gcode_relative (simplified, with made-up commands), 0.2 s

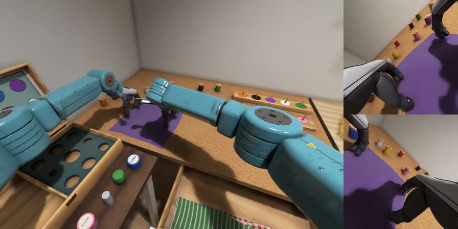R 683 7 827, 0 0 -100, 92 -39 0, 60, tips 15 9 125, 21 84 125, 4 84 126. L 754 181 826, 0 0 -100, -92 38 0, 60, tips 15 -9 124, 21 -85 125, 4 -84 125. Base. Head 0 40. Camera 201 0 1260, 76 0 -64, 0 -100 0

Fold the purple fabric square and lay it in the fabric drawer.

T1 G91 G1 X0.5 Y0.5 Z-7.3 A0.0 B0.0 C0.0 S60.0
T2 G91 G1 X0.2 Y-0.4 Z-7.5 A0.0 B0.0 C0.0 S60.6
